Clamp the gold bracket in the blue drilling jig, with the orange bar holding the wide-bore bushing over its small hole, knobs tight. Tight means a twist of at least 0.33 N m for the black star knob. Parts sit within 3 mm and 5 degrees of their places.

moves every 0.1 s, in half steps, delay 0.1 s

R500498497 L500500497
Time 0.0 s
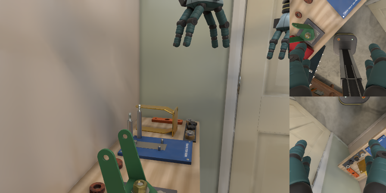C512 R619500430500600500413500450112t519434631i519566631m481566631r481434631e689427404 L537492387499600500587500550112t519566631i519434631m481434631r481566631e500449321

B501500503
B505499513
R501500498 B510499525
B515499538
B519498549
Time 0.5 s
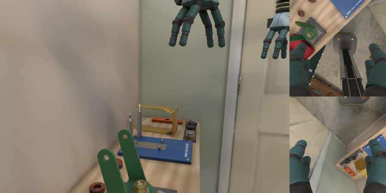C512 R610500433500600500417500444112t519434631i519566631m481566631r481434631e681427412 L530492384499600500583501556112t519566631i519434631m481434631r481566631e498450316

B523498558
L500498497 B525498565
B527498571
B529498576
B530499577
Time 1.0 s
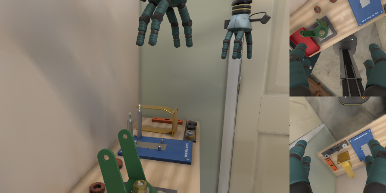C512 R573500439500600500434500425112t519434631i519566631m481566631r481434631e648427436 L508492372499600500566501575112t519566631i519434631m481434631r481566631e494449297

B530499576
B528498573
B526498568
B523498560
B520499551
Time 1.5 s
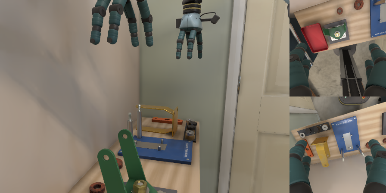C512 R533500435500600500456500410112t519434631i519566631m481566631r481434631e607427452 L488492353500600500544500590112t519566631i519434631m481434631r481566631e495449277

B516499541
B511499529
B506499517
hold
hold
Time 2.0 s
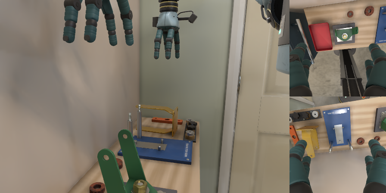C512 R520500430500600500465500406112t519434631i519566631m481566631r481434631e591427454 L483492344500600500535500594112t519566631i519434631m481434631r481566631e496449269

hold
hold
hold
hold
R503496505
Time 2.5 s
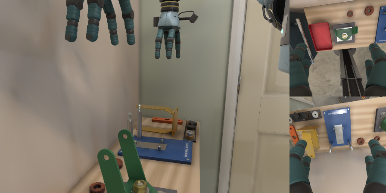C512 R520500431500600500464500407112t519434631i519566631m481566631r481434631e591427454 L483492344500600500535500594112t519566631i519434631m481434631r481566631e496449270

R507490528503504503500
R515480564506510508500
R526470603509518511500
R543468636511522512500
R560474656509526511500e592546525
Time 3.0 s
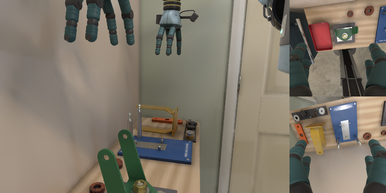C512 R524496447495600504456501410112t519434631i519566631m481566631r481434631e602431458 L483492344500600500535500594112t519566631i519434631m481434631r481566631e496449270

R575490660508526509500
R583512648503522505500
R581540622497516503500e570612530
R564564591494508498500e544626528
R537582554491498495500e512630526
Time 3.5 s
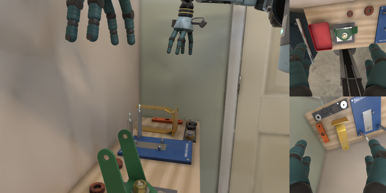C512 R540500478490599504444497417112t519434631i519566631m481566631r481434631e621453465 L484492345500600500535500593112t519566631i519434631m481434631r481566631e496449270

R509588524492486491500
R483582495494478489500e456614520
R465570477498472487500e440602514
R454550467501472490500e434578508
R453532466504474493500e434552506
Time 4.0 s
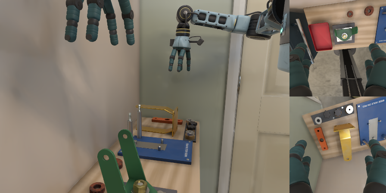C512 R536517479497600498457497410112t519434631i519566631m481566631r481434631e612476468 L483492345500600500535500594112t519566631i519434631m481434631r481566631e496449270

R463518473505480494500e448534502
R477508480504486495500e465518501
Re482510500
hold
hold
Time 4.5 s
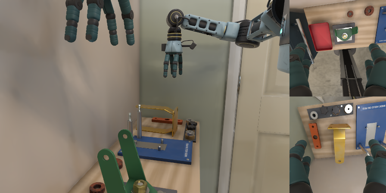C512 R531520475501600500466500406112t519434631i519566631m481566631r481434631e605480469 L483492344500600500535500594112t519566631i519434631m481434631r481566631e496449270

hold
hold
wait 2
R504498495
hold
hold
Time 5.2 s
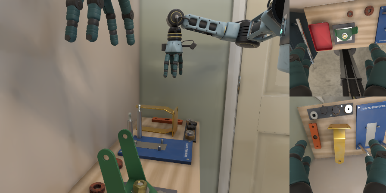C512 R531520475500600500466500406112t519434631i519566631m481566631r481434631e606480469 L483492344500600500535500594112t519566631i519434631m481434631r481566631e496449270

hold
Rt500501500i500499500m500499500r500501500
R497504497t500512500i500488500m500488500r500512500
R494514498
R490528499502500501500t500511500i500489500m500489500r500511500
R486542501t500511499i500490499m500490499r500510499
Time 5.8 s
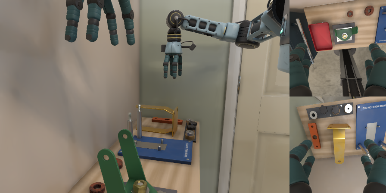C512 R530522475500600500466500406092t519446631i519554632m481554632r481446632e605481468 L483492344500600500535500594112t519566631i519434631m481434631r481566631e496449270

R477558501t500511500i500489500m500489500r500511500
R472574502502498501500t500511500i500489500m500489500r500511500
R468584503t500505500i500490500m500490500r500510500
R468588503t500505500i500496500m500496500r500504500
R472580502i500496500m500496500r500504500
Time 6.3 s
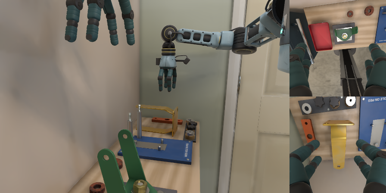C512 R523539476500600500467500406065t519459631i519541631m481541631r481459631e599488467 L483492345499600500535500594112t519566631i519434631m481434631r481566631e496449270

R479568500t500509499i500488499m500488499r500512499
R487548499t500501500i500498500m500498500r500502500
R494532498
R498516499
Rr500498500
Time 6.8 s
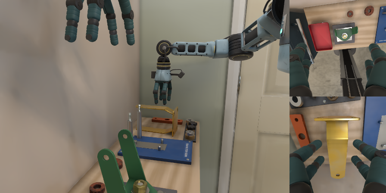C512 R520550477500600500467500406059t519462631i519537631m481537631r481463631e596493465 L483492344500600500535500594112t519566631i519434631m481434631r481566631e496449270

R501500498
hold
hold
R501508498
R503520497
R503528497
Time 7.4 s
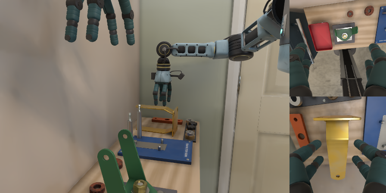C512 R520552477500600500467500406060t519462631i519538631m481538631r481462631e596493465 L483492344500600500535500594112t519566631i519434631m481434631r481566631e496449270

R503532497
R501530498
R501528498
R501520498
R503514497
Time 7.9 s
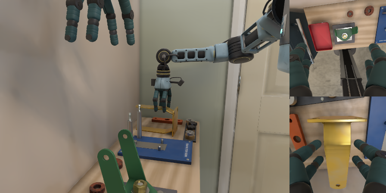C512 R520558477500600500467500406060t519462631i519538631m481538631r481462631e596495464 L483492344500600500535500594112t519566631i519434631m481434631r481566631e496449270

hold
hold
hold
Rt500505500i500495500m500495500r500505500
hold
Rt500505500i500495500m500495500r500505500
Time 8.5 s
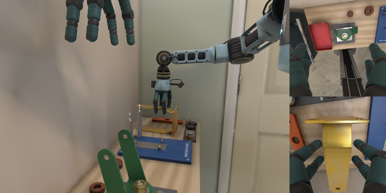C512 R520559477500600500467500406053t519465631i519535631m481535631r481465631e596496464 L483492344500600500535500594112t519566631i519434631m481434631r481566631e496449270

Rt500505500i500495500m500495500r500505500
Rt500505500i500495500m500495500r500505500
Rt500500499i500495500m500495500r500505500
Rt500499500i500499500m500494500r500505500
Rt500504499i500495499m500496499r500504499
Rt500510498i500488497m500490497r500511497
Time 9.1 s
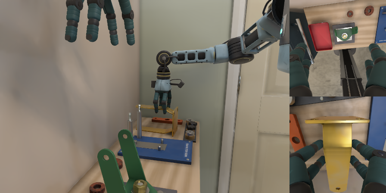C512 R520559477500600500467500406047t519468631i519531632m481529632r481469632e596496464 L483492344500600500535500594112t519566631i519434631m481434631r481566631e496449270

Rt500514497i500481495m500483495r500519495
R500498497t500514497i500480495m500481495r500520495
hold
Rr500518495
hold
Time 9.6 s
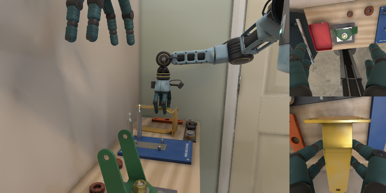C512 R520560477500600500467500406041t519471630i519528631m481527631r481473631e596496464 L483492345500600500535501594112t519566631i519434631m481434631r481566631e496449270

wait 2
R503484497
R504474495
R505460491500498500500
R510448482500496500500
R523436465500494500500
R535434445500494500500
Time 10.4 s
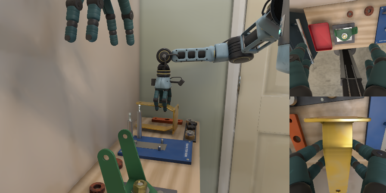C512 R521555476500600500468500405038t519473630i519527631m481525631r481475630e598493465 L483492345500600500535501594112t519566631i519434631m481434631r481566631e496449270

R548436425500494500500
R554442409i500484495m500490497r500510497
R551450393498496499500
R541456384498496499500
R522466381498496499500
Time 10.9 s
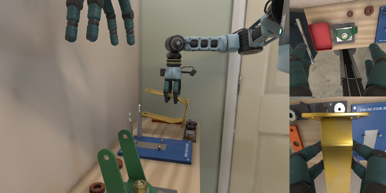C512 R531543457499600501472501404034t519474630i519525631m481521630r481479629e608486467 L483492345500600500535501594112t519566631i519434631m481434631r481566631e496449270

R505478382498496499500
R485490396498496499500
R469500414498496499500
R454508438
R443516455500498500500
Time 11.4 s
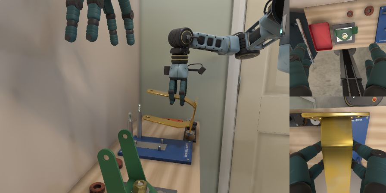C512 R529542435500600500475500403034t519474630i519525631m481521630r481479629e598495465 L483492345500600500535501594112t519566631i519434631m481434631r481566631e496449270

R444522470500496500500
R452526479
R471524488
R487518494
R500508497
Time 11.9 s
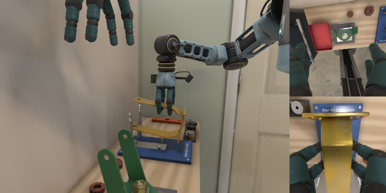C512 R518549430500600500477500403034t519474630i519525631m481521630r481479629e588502460 L483492345500600500535501593112t519566631i519434631m481434631r481566631e496449270

hold
hold
hold
hold
R500490497498500496500
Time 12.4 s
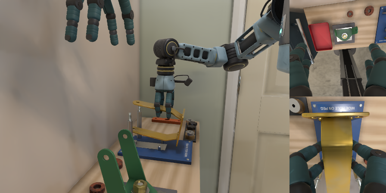C512 R518550430500600500477500403034t519474630i519525631m481521630r481479629e588502460 L483492345500600500535501594112t519566631i519434631m481434631r481566631e496449270

R500488497497502492500
R498486496496502486500
R498486496496504480500
R498490496496502483500
R498494496498502487500
